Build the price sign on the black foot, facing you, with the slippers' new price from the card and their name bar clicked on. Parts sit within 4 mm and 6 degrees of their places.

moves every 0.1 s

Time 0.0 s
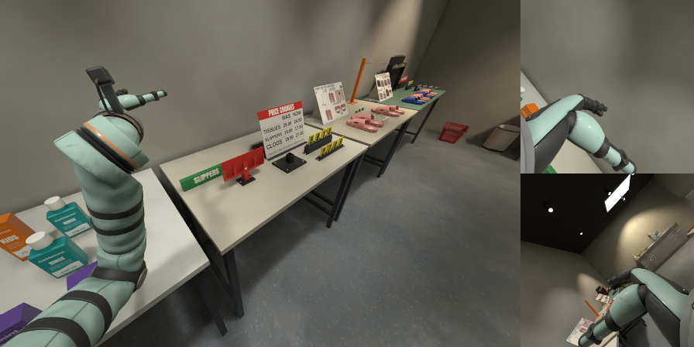C536 R613521304477484596597484521081t513490603i518589604m503590605e630567200 L437515345526486596596493473081t513510603i518411604m503411605e426590288

R499498499 L499499499
R499495498e500503504 L499495498
R499488497e498513512 L499488497e497489497
R499480496501500500500e494520522 L499480496501500500500e494480493
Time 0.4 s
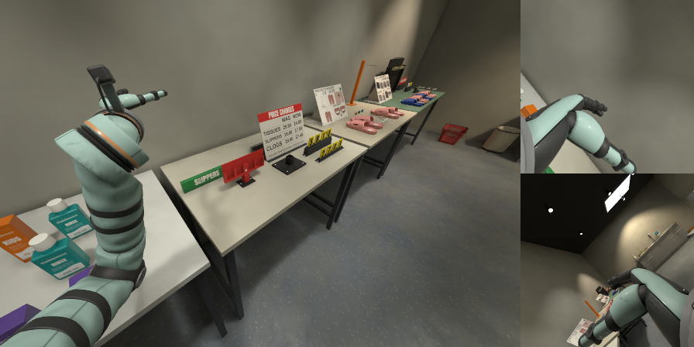C536 R614520305477484596597484521081t513490603i518589604m503590605e629573204 L437514346526486596596493473081t513510603i518411604m503411605e425590289

R499474496e491518530 L499474496e495475493
R498472498e490513535 L498472497e496472496
R498476499e490505528 L498477499e497476495
R499479500e489500521 L498480500e498479494
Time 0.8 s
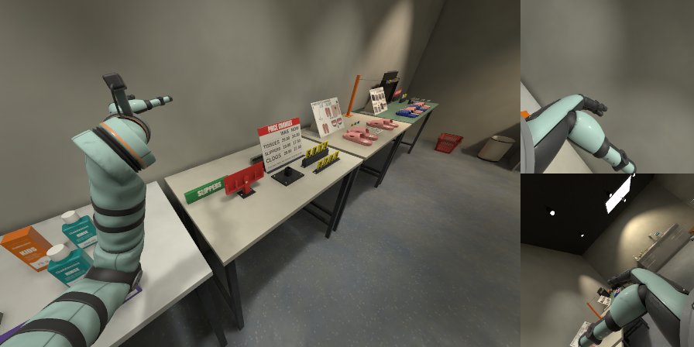C534 R613520309477483596597484521081t513490603i518589604m503590605e625589222 L437514351526485595596494473081t513510603i518411604m503411605e423590292

R499480500e488499520 L499481500e498480493
R498480500e486499521 L499481500e497480493
R498481500e483499523 L499482500e497480493
R499485500e479502521 L499486500e497483492
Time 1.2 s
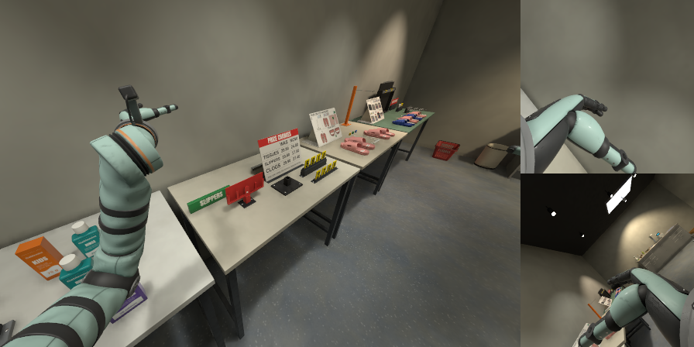C532 R613522314477483596597484521081t513490603i518589604m503590605e619599236 L437517355526485595596494473081t513510603i518411604m503411605e422590293

R499492500499500500500e478507520 L498493500499500500500e497491493
Re486507514
hold
hold
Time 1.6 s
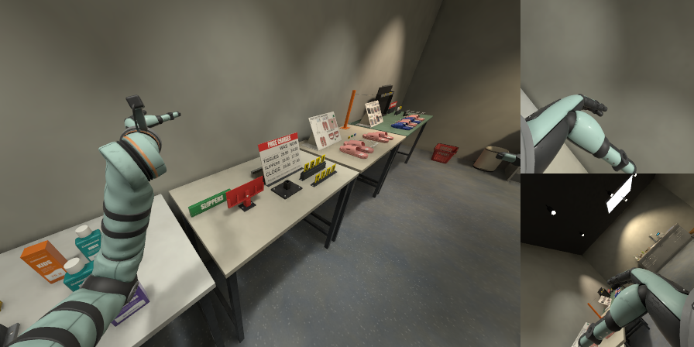C531 R613525315477484596597484521081t513490603i518589604m503590605e613604242 L437519357526486596596493473081t513510603i518411604m503411605e422591292

hold
hold
L499498498 B503498500
B508493499
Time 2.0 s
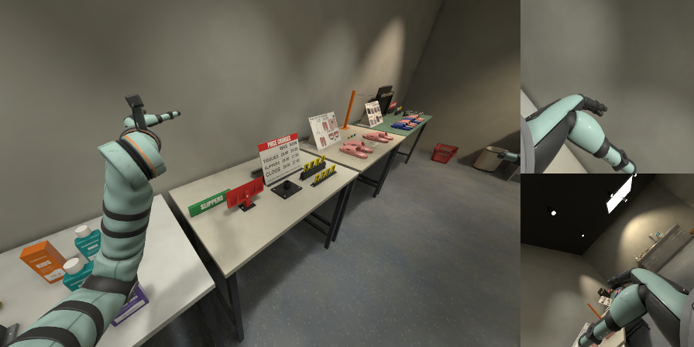C531 R613524315477484596597484521081t513490603i518589604m503590605e613604243 L437519357526486596596493473081t513510603i518411604m503411605e422591293

B516487498
B524481497
B530475496
B536470495
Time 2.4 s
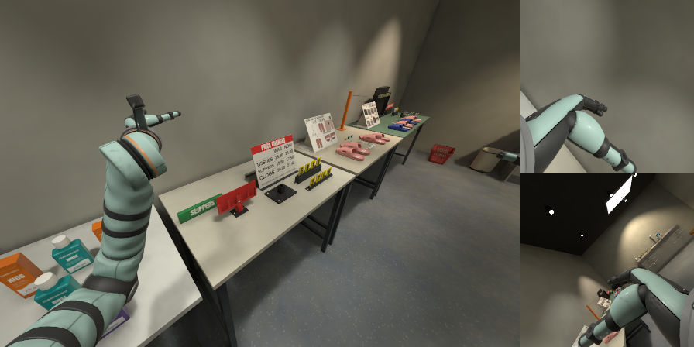C531 R614524315477484596597484521081t513490603i518589604m503590605e612604241 L437519357526486596596493473081t513510603i518411604m503411605e421591291

B541466495
R501499500 B546463494
B549460494
B551459494
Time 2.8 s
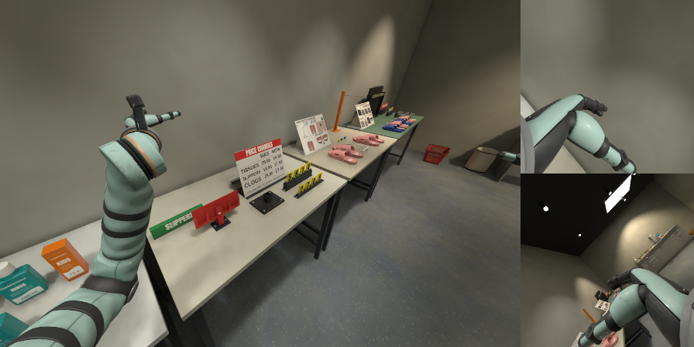C531 R613524316477484596597484521081t513490603i518589604m503590605e611604240 L437519357526486596596493473081t513510603i518411604m503411605e420591290

B551458494
B551458493
B550459493
B547462494
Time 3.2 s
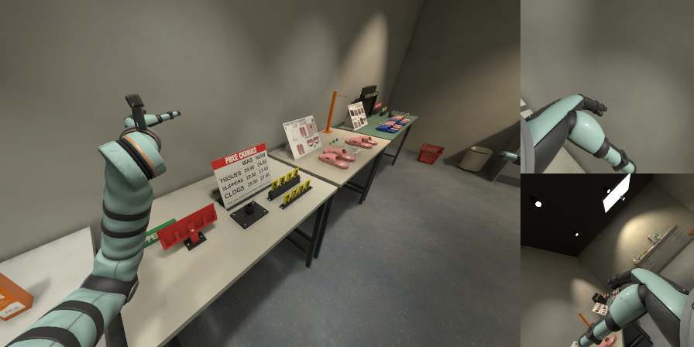C531 R613525315477484596597485521081t513490603i518589604m503590605e610604239 L437519356526486596596494473081t513510603i518411604m503411605e419591289

B543465495
B538469495
B532474496
B526479497
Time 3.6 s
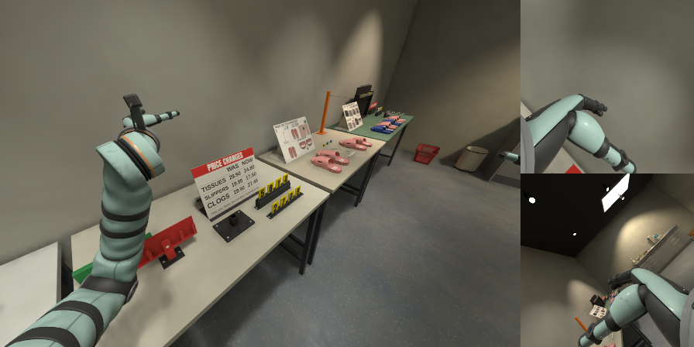C532 R613525315477484596597484521081t513490603i518589604m503590605e611603240 L436519356526486596596494473081t513510603i518411604m503411605e419591289

B519484498
B512490499
B506497499
B509504499
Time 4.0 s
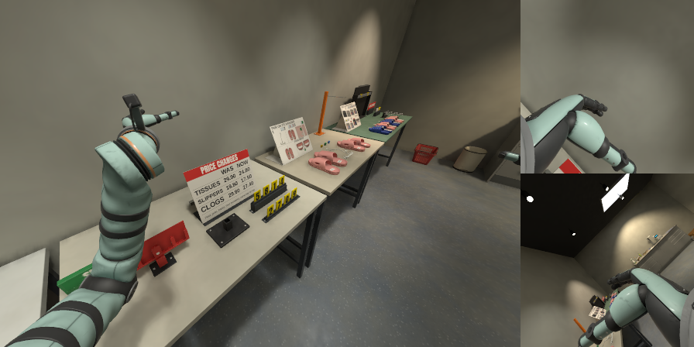C531 R613525315477484596597485521081t513490603i518589604m503590605e612603241 L436519356526486596596494473081t513510603i518411604m503411605e420591291

B520509497
B533514496
B543519495
B550521494
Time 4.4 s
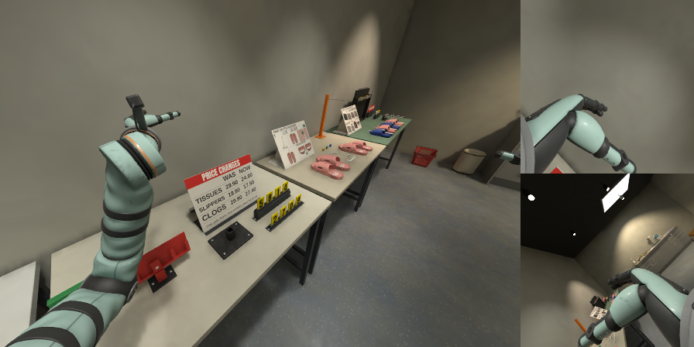C531 R613525316477484596597484521081t513490603i518589604m503590605e614604242 L436519357526486596596494473081t513510603i518411604m503411605e422591291

B552521494
B549520494
B542517494
B531513496
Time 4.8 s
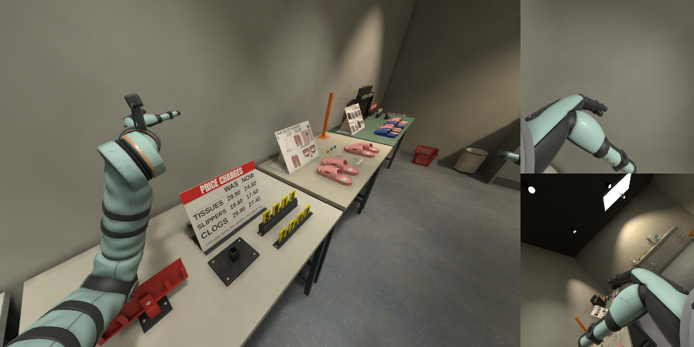C532 R614524314477485596597484521081t513490603i518589604m503590605e615603238 L437519356526487596596493473081t513510603i518411604m503411605e423591288

B518508498
hold
hold
hold
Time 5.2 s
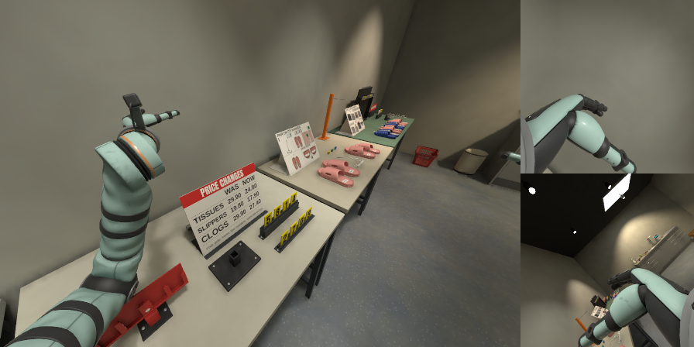C531 R613524314477484596597484521081t513490603i518589604m503590605e613604242 L437518355526486596596494473081t513510603i518411604m503411605e421591293

hold
hold
hold
hold
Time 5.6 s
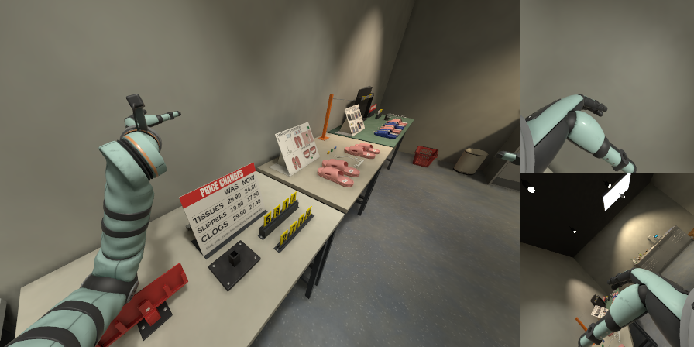C531 R613525315477485596597484521081t513490603i518589604m503590605e613604242 L437519357526487596596493473081t513510603i518411604m503411605e422591292

hold
hold
hold
hold
